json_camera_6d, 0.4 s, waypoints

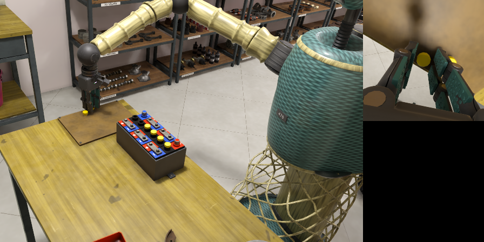R -386 -70 1441, -11 81 57, -54 44 -72, 29. Base. Camera 835, 11 -81 -57
{"arm": {"position": [-0.386, -0.070, 1.441], "rotation": [0.834, 0.388, -0.391, -0.540, 0.435, -0.720], "gripper": 0.029}, "base": [0.000, 0.000, 0.000]}

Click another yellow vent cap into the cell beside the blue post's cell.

{"arm": {"position": [-0.386, -0.070, 1.441], "rotation": [0.831, 0.388, -0.399, -0.547, 0.434, -0.716], "gripper": 0.000}, "base": [0.000, 0.000, 0.000]}
